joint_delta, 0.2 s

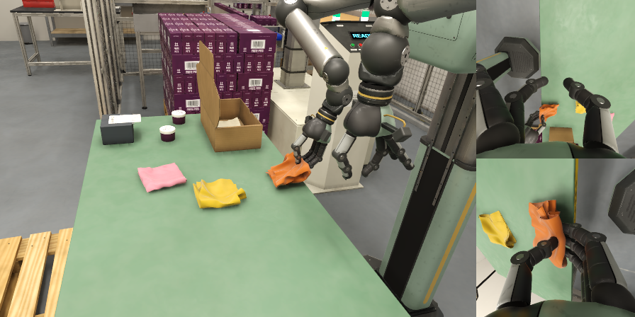R joints 79 15 -120 114 -66 -48 9, 425 -56 63, 42 1 -91, -91 0 -42, 0, tips 0 -3 141, 23 12 147, 0 14 148, -23 12 147. L joints 115 52 -125 114 -71 8 -30, 475 296 240, -1 1 -100, 100 1 -1, 24, tips 0 22 145, 23 -103 129, 0 -20 147, -23 -102 129. Torso joints 894. Base. Camera 874 817 587, -24 -84 -48, -97 25 4

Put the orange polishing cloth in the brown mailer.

R555531550482498664439500t500503498i500500500m500495499r500500500 L499501500500501499500499t500500500i500500500m500500500r500500500 B500500500
